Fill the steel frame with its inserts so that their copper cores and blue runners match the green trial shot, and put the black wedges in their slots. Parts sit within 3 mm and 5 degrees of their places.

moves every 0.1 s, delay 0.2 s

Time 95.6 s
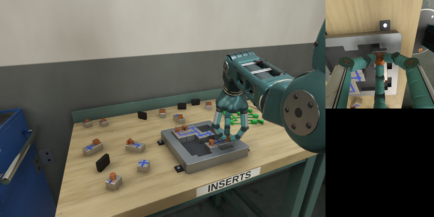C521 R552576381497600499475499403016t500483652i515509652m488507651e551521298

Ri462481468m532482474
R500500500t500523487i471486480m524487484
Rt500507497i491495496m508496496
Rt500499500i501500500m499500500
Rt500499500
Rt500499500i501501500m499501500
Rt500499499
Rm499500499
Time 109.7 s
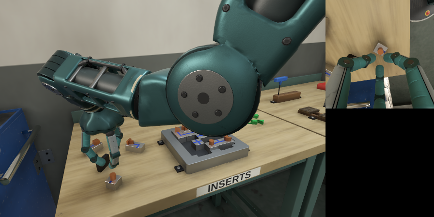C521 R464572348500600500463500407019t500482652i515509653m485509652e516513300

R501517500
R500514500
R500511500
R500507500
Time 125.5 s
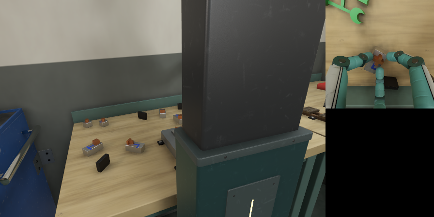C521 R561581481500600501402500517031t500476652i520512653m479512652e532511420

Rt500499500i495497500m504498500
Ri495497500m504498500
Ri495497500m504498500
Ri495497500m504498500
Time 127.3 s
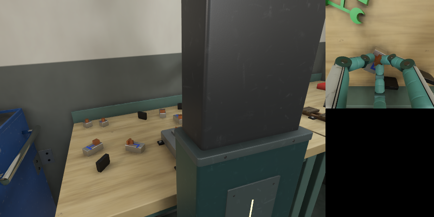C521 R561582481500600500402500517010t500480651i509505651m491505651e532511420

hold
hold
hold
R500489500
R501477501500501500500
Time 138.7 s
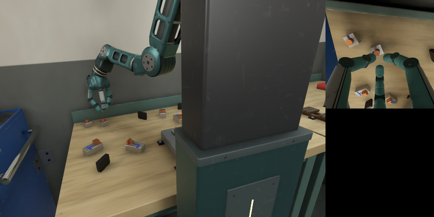C521 R429570444500600500600500494019t500482653i515509653m484509652e497516400

hold
hold
hold
hold
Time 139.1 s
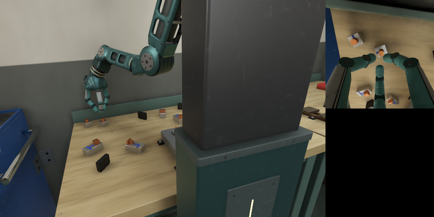C521 R429570443500600500600500494019t500482653i515509653m484509652e497516400

R501500501
hold
hold
hold
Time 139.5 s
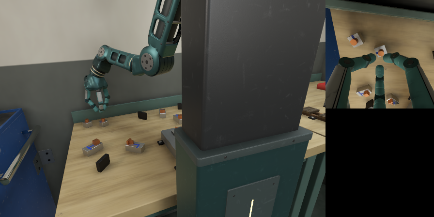C521 R429570444499600500600501494019t500482653i515509653m484509652e497516400

R501507499
R502515499500499499500
R503518499
R502517500501499500500
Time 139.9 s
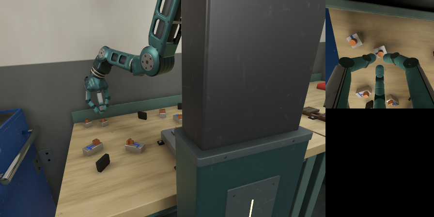C521 R430574443500600500600500495019t500482653i515509653m484509652e497516400

R502515500
R501511499
R500507500
R500505500
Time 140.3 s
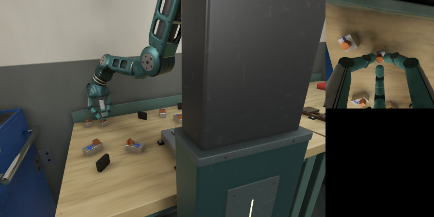C521 R430580443500600500600500495019t500482653i515509653m484509652e498516399

hold
R500501500
Rt500503500i497499500m502499500
Rt500505500i496497500m504498500
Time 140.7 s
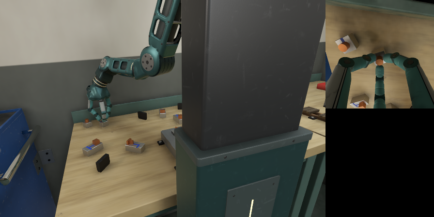C521 R430581443500600500600500495019t500482653i515509653m484509652e497516400

Rt500505500
Rt500501500i495497500m504497500
Rt500504498i495497497m504497498
Rt500513493i485491490m514492491
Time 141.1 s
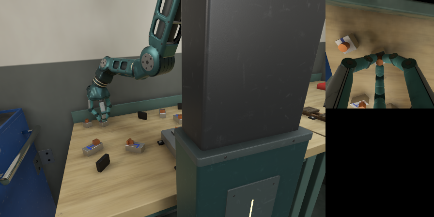C521 R430581443500600500600500495013t500485653i512507654m487507653e497516400

Rt500520489i476486483m523487484
Rt500522487i474485480m525485481
R500497500t500519490i477487484m522487485
R500485500t500515492i482489488m517490489
R500472500
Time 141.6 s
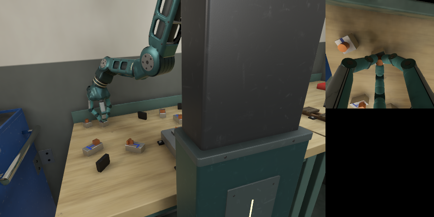C521 R430581443500600500600500495010t500487652i511506652m488507652e498516400

R500466500
R500466500t500517491i479488486m520488487
R500466500t500519489i477486483m522487484
R500469500t500521488i475485481m524486482
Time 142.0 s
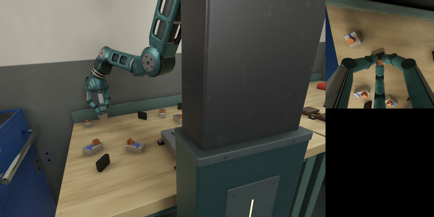C521 R430568443500600501600500496010t500486652i511506652m488507652e498516399

R500481500
R500493500
hold
hold
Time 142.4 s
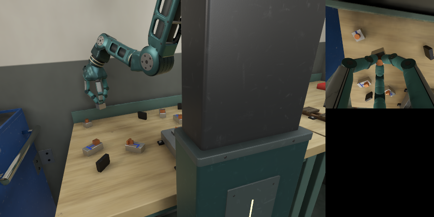C521 R430560443500600500600500495010t500487652i511506652m489507652e497516400

B499500500
B492500500
B478500500
B463500500
B452500499
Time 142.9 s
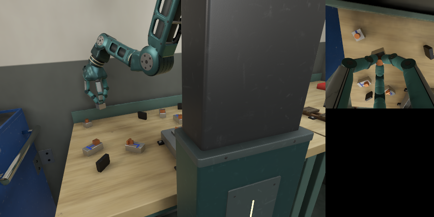C521 R431560442500600500600500495010t500487652i511506652m489507652e498516396

B445500499
B443500499
B447500500
B455500500
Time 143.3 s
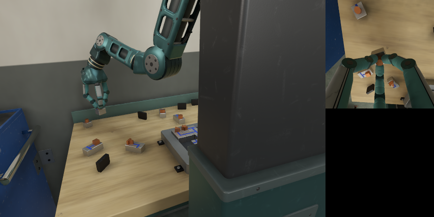C521 R437560420500600500600500495010t500487652i511506652m489507652e504516374

B467500500
B483500500
hold
hold
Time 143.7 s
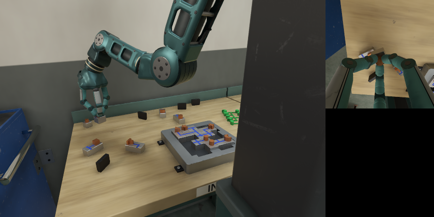C521 R442559403500600501600500495010t500487652i511506652m489507652e508516360

hold
hold
hold
R501498497
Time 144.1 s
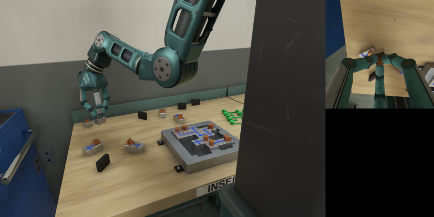C521 R442560404500600500600500495010t500487652i511506652m489507652e508516360

hold
hold
hold
R509500504
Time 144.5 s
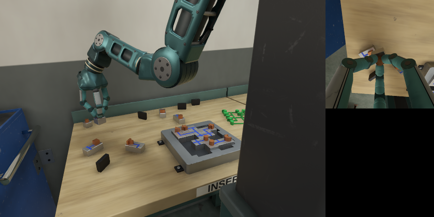C521 R442560403500600501600500495010t500487652i511506652m489507652e508516360

R521499507500501500500
R539498512500503500500
R554498517500504500500
R563500517500505500500
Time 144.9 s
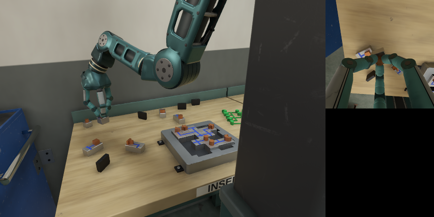C521 R448560406500600500600500494010t500487652i511506652m489507652e513517359

R567500515500506500500
R567500510500506499500
R568499505500507499500
R568499500500507499500
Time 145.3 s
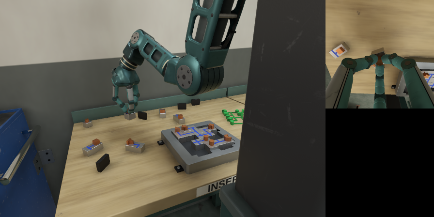C521 R476560412499600500599501486010t500487652i511506652m489507652e527521353

R568500497500508499500
R568500493499509499500
R568500489499510499500
R567500484500512499500
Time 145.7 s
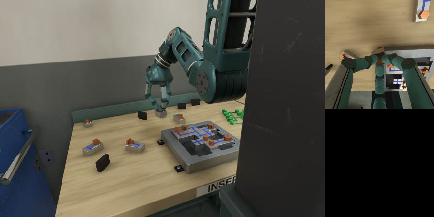C521 R505560411499600501597501474010t500487652i511506652m489507652e534523344

R565500480500513499500
R561502476500513499500
R554506475499512498500
R535512483499508498500
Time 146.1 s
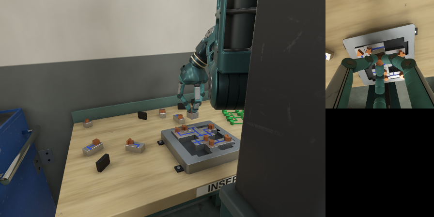C521 R534560403499600501591501458010t500487652i511506652m489507652e534523334

R516516492499504499500
R505512498i475484481m524485483
Ri475484481m524485483
R500500500i475484481m524485483
